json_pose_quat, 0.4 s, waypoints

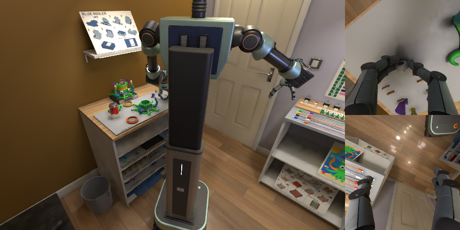R 425 -592 1077, 0 0 -100, 0 100 0, 126, tips 0 -75 146, 12 74 147, -12 74 147. L 512 301 900, -4 -4 -100, -46 89 -2, 19, tips 0 19 145, 12 -14 145, -12 -20 147. Base. Camera -841 -108 1625, 82 20 -54, 25 -97 1
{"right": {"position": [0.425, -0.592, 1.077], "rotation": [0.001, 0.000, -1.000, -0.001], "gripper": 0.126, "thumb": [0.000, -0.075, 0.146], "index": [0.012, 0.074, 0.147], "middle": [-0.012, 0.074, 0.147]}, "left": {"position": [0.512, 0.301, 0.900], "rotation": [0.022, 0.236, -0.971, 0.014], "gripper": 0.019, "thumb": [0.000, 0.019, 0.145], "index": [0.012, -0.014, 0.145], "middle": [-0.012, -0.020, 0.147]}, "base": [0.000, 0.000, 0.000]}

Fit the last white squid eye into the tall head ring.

{"left": {"position": [0.504, 0.304, 0.971], "rotation": [0.021, 0.239, -0.971, 0.012], "gripper": 0.004, "thumb": [0.000, 0.014, 0.142], "middle": [-0.012, -0.010, 0.144]}, "base": [0.000, 0.000, -0.001]}
